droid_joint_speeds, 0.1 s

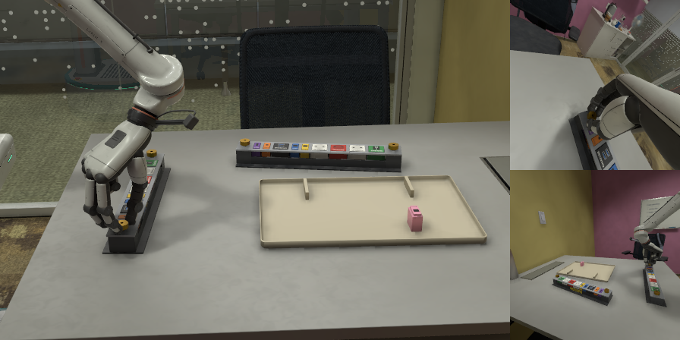R joints 16 30 104 -55 88 118, 478 -245 67, 0 -1 -100, -82 -57 0, 15, tips 20 48 176, 34 86 178, 8 84 178, -14 58 83, -30 58 74. Torso joints 451. Base. Camera 624 -1525 741, 9 91 -41, 99 -11 -2

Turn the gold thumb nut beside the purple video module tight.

[0.30, 0.41, -0.69, 0.43, 0.90, 0.61, 1.00, 0.000, 0.000, 0.000, 0.000, 0.000, 0.000, 0.000, 0.000, 0.000, 0.000, 0.000, 0.000, 0.000, 0.000, 0.000, 0.000, 0.000, 0.000, 0.00]
